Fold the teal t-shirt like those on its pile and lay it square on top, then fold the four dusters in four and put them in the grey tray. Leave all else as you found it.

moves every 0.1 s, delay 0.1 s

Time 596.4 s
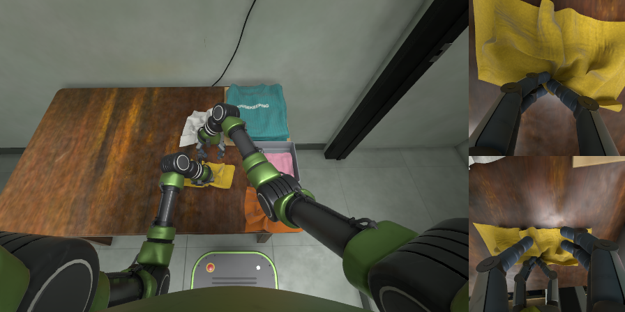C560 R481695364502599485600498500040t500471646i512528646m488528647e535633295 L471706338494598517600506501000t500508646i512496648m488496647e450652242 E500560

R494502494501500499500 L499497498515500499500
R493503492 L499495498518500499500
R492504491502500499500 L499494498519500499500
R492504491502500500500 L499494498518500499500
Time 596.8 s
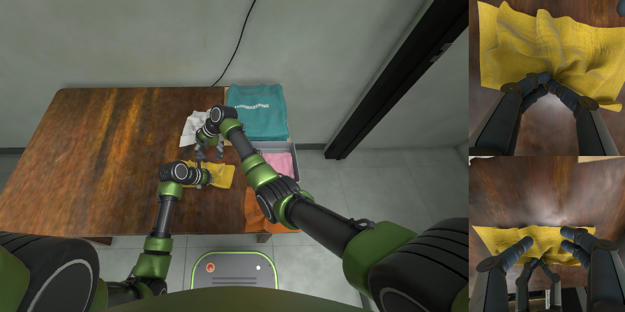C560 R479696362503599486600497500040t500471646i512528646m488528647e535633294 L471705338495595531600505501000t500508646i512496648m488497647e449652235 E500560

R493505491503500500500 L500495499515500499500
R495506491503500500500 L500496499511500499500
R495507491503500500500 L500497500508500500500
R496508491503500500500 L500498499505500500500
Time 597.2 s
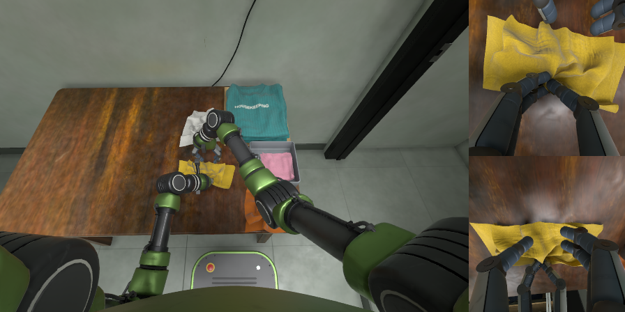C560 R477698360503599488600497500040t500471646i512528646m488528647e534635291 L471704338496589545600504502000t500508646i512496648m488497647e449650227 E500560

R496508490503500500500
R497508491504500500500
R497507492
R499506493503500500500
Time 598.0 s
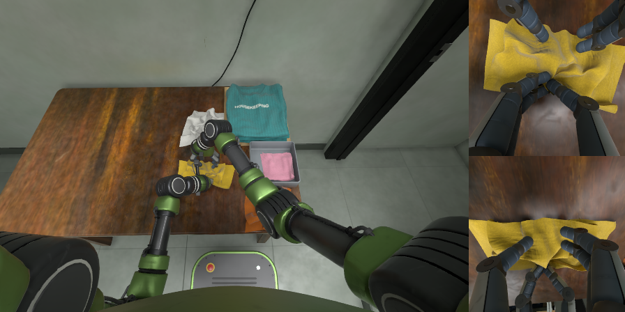C560 R475702356503600494600497500040t500471646i512528646m488528647e535638286 L471704338496588548600504502000t500508646i512496648m488497647e448650225 E500560

hold
R501502498
R501505498
R501509498
R501511499
R501511499
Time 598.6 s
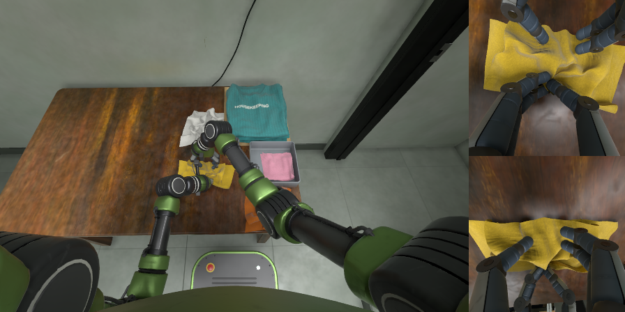C560 R475704356503600494600497500040t500471646i512528646m488528647e535638286 L471704338496588548600504502000t500508646i512496648m488497647e448650225 E500560

R501510499
R501507499
hold
hold
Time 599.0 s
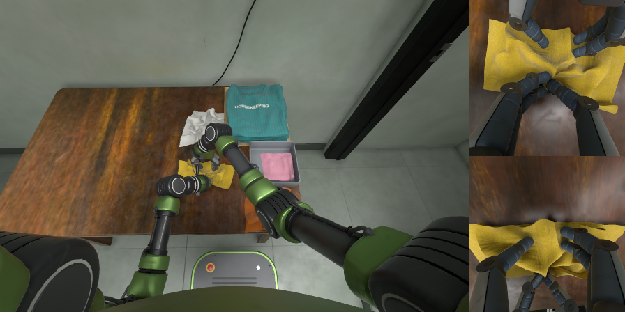C560 R475706356503600494600497500040t500471645i512528646m488528647e535638286 L471704338496588548600504502000t500508646i512496648m488497647e448650225 E500560

hold
hold
R499502499t500504500i500495500m500494500
R498502499
R497502499t500504500
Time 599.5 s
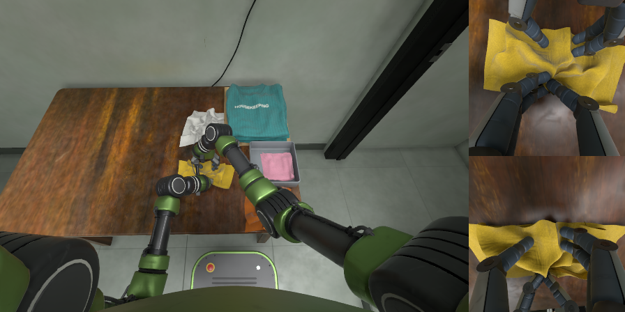C560 R475706356503600494600497500036t500473645i512526646m488526647e535638286 L471704338496588548600504502000t500508646i512496648m488497647e448650225 E500560

R497502499t500504500i500495500m500494500
R497502499t500504500i500495500m500494499
R497502499t500504500
R496501499t500504501i500495500m500495500
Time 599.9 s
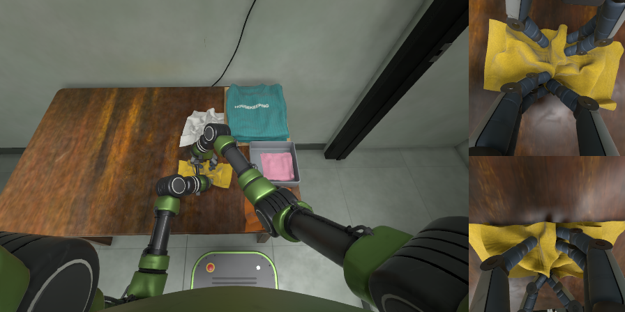C560 R473707356503600494600497500024t500478645i512520646m488519646e534638287 L471704338496588548600504502000t500508646i512496648m488497647e448650225 E500560

R496501498i500496500m500496500
R496501498t500503500i500496500m500496500
R497502498t500504500i500495500m500495500
R496502499t500504500m500495500
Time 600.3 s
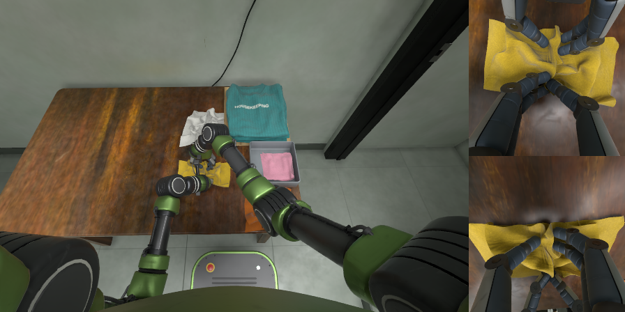C560 R472707356503600494600497500015t500483645i512516646m488514646e533637287 L471704338496588548600504502000t500508646i512496648m488497647e448650225 E500560

R496501498i500495500m500495500
R496501498t500504501i500495500m500495500
R496501498t500504501m500495500
Rt500504500i500495500m500495500
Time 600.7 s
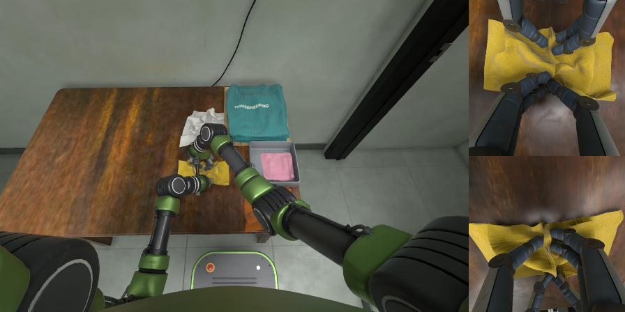C560 R470706356503600494600497500006t500488645i512512647m488510647e532637288 L471704338496588548600504502000t500508646i512496648m488497647e448650225 E500560

Rt500505500i500495500m500494500
R500502499t500505500i500495500m500494500
Rt500505500i500494500m500493499
Rt500501500i500494500m500493499
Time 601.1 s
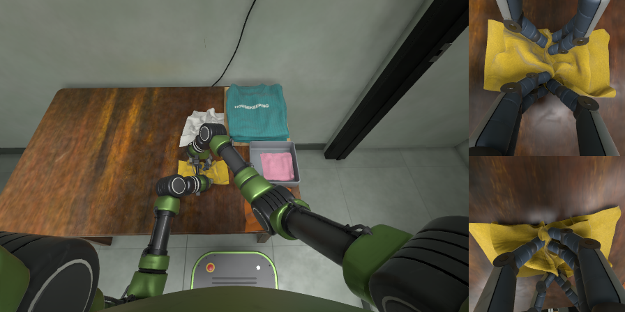C560 R470706356503600494600497500000t500490646i512510647m488506648e532636288 L471704338496588548600504502000t500508646i512496648m488497647e448650225 E500560

Rt500501499i500493499m500497498
Rt500508496i500494497m500492496
Rt500515494i500490495m500489495
Rt500519491i500488493m500485493
Ri500488494
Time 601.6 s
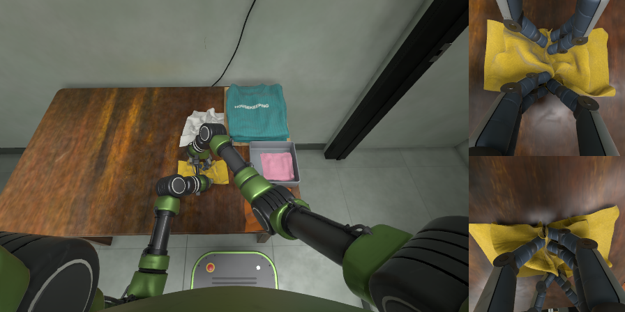C560 R470706356503600494600497500000t500491646i512506646m488506648e532636288 L471704338496588548600504502000t500508646i512496648m488497647e448650225 E500560

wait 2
R501500498500499500500 L501497499
R501497498 L501495499
R502493499 L500492499501499500500
R502488499501499500500t500517492 L500490499
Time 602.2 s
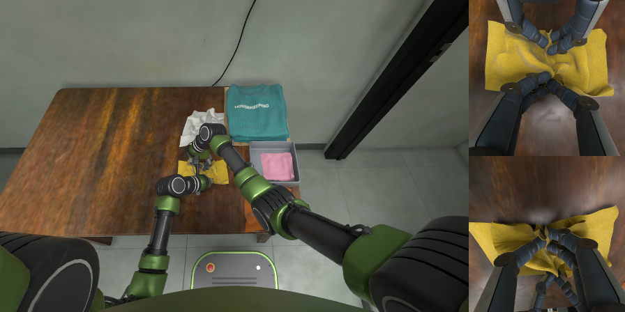C560 R470706356503600494600497501000t500492645i512506646m488505647e532636288 L471703338496588548600504502000t500508646i512496648m488497647e448650225 E500560

R502485500501498500500 L500489499501498500500
R501484499 L501488499
R501484500500498500500 L501488499501498500500
R501484499500498500500 L500488499
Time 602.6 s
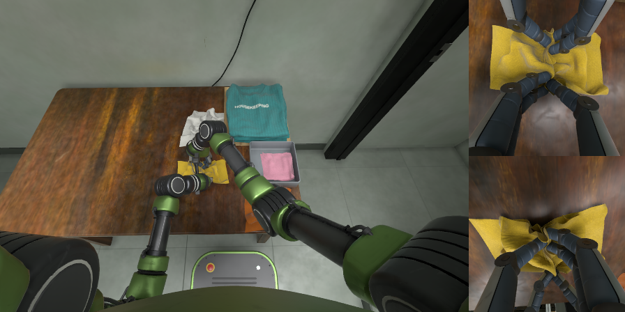C560 R470702356503600495600497502000t500493645i512506646m488505647e533637287 L471700338495587549600504504000t500508646i512496648m488497647e448650224 E500560

R501484500 L500488499501498500500
R501484499501498500500 L500488499
R501486500 L500489500501498500500
R501489499 L501492500
